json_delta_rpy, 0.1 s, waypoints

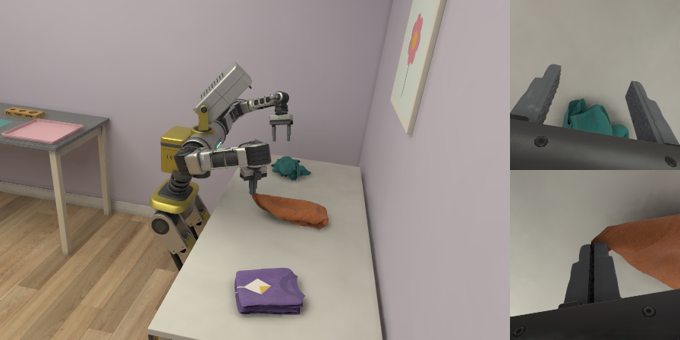R 279 -4 890, 3 1 -100, 79 62 3, 2. L 351 343 1031, 15 -40 -90, -95 21 -25, 66. Base. Camera 514 -1608 1735, -13 90 -41, 98 18 8

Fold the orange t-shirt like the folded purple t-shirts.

{"right": {"position": {"x": 5.6, "y": -3.1, "z": 14.1}, "rotation": {"roll": 0.3, "pitch": -2.0, "yaw": 4.3}, "grip": 0.00}, "left": {"position": {"x": -0.4, "y": -0.2, "z": -0.3}, "rotation": {"roll": 0.7, "pitch": 0.2, "yaw": 0.4}}, "base": {"forward": 0.1, "left": 0.0, "turn_left": 0.0}}
